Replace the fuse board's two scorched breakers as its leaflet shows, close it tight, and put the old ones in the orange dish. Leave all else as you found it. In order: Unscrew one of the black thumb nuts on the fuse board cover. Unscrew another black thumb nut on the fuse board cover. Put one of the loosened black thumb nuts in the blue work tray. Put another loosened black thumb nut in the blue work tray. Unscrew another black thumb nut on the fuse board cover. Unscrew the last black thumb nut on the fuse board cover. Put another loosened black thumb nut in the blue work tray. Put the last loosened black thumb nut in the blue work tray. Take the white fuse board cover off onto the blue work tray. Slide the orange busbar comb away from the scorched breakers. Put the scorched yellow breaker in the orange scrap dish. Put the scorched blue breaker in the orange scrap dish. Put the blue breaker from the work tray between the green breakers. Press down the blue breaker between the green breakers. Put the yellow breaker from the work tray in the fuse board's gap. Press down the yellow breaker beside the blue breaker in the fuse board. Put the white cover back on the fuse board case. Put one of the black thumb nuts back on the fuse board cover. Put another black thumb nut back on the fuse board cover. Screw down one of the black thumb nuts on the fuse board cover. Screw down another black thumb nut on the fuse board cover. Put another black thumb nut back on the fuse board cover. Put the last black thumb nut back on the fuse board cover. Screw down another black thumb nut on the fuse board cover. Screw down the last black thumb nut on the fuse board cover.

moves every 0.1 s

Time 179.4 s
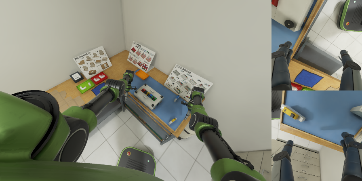C554 R621711347500600500528500596126t500425646i512574647m488574647e591625290 L485711394500600500471500404126t500575645i512426647m488426647e473612337 E517554

R499498498 L499497496
R499496498e502493504 L499494497e500496501
R499489498e502486504 L499488496e500489501
R499480498e501478503 L499479496e500482500
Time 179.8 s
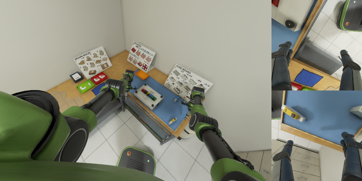C554 R621711347500600500529500596126t500425646i512574647m488574647e591626290 L485711394500600500471500404126t500575645i512426647m488426647e473612337 E517554

R499474498e502471504 L499473496e500474500
R499474498e502470504 L499473495e500473501
R499480498e502475504 L499479495e500479501
hold
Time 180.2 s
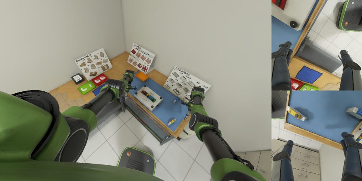C554 R621711347500600500528500596126t500425646i512574647m488574647e591626290 L485711394500600500471500404126t500575645i512426647m488426647e473612337 E517554

R499495498
hold
hold
B500501499
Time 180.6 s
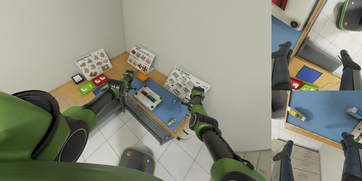C554 R621711347500600500528500596126t500425646i512574647m488574647e591625290 L485711394500600500471500404126t500575645i512426647m488426647e473612336 E517554

B502505496
B504513490
B507523484
B511532477
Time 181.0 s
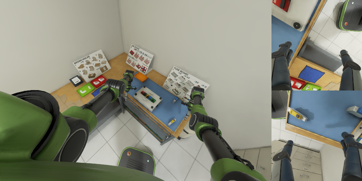C554 R620711348499600500529500596126t500425646i512574647m488574647e590625291 L484711394500600500471500404126t500575645i512426647m488426647e472612337 E517554

B514540471
B516547466
B518553462
B521557457
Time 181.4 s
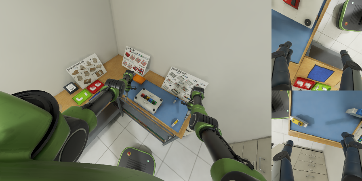C554 R621711347500600500528500596126t500425646i512574647m488574647e593625290 L485711394500600500471500404126t500575645i512426647m488426647e474612335 E517554

L499498497 B522561454
B523564453
B524565452
B524565451
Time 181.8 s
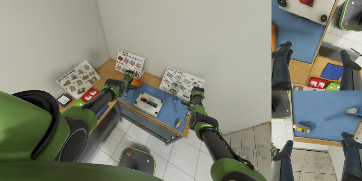C554 R621711347500600500529500596126t500425646i512574647m488574647e593625290 L485711394500600500471500404126t500575645i512426647m488426647e474611335 E517554

B523564452
B522562455
B520558458
B518552461
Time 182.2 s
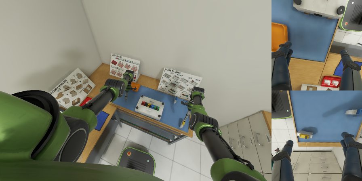C554 R622711347500600500529500596126t500425646i512574647m488574647e594625289 L485711394501600500471500404126t500575645i512426647m488426647e475611334 E517554

B516546466
B514539471
B511531477
B507522483
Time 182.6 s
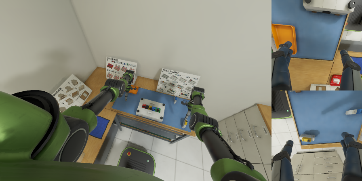C554 R622711346500600500529500596126t500425646i512574647m488574647e593625289 L485711393501600500471500404126t500575645i512426647m488426647e475611335 E517554

B504513490
hold
hold
hold
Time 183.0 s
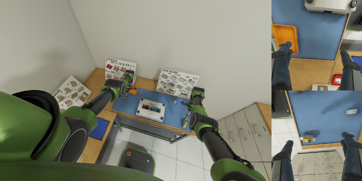C554 R621711347500600500529500596126t500425646i512574647m488574647e592626289 L485711394500600500471500404126t500575645i512426647m488426647e474611337 E517554

hold
hold
hold
hold
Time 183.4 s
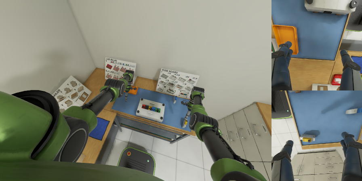C554 R621711347500600500528500596126t500425646i512574647m488574647e591625290 L485711394500600500471500404126t500575645i512426647m488426647e473611337 E517554

hold
hold
hold
hold
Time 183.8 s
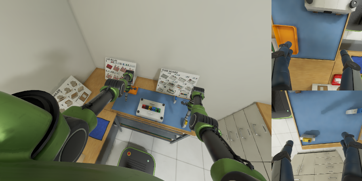C554 R621711347500600500528500596126t500425646i512574647m488574647e591626290 L485711394500600500471500404126t500575645i512426647m488426647e473611337 E517554

hold
hold
E496502
E478512
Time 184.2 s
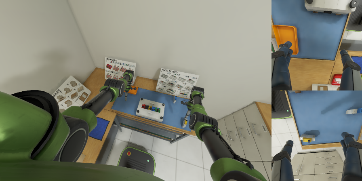C554 R620711348500600500528500596126t500425646i512574647m488574647e591625290 L483711394500600500472500404126t500575645i512426647m488426647e472611337 E517554

E452525
E433535
E435533
E457522
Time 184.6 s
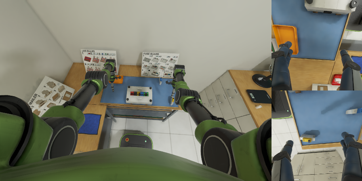C562 R589709375500600500503500600126t500425646i512574647m488574647e574623312 L445709386500600500497500400126t500575645i512426647m488426647e448609328 E503562

hold
hold
hold
hold
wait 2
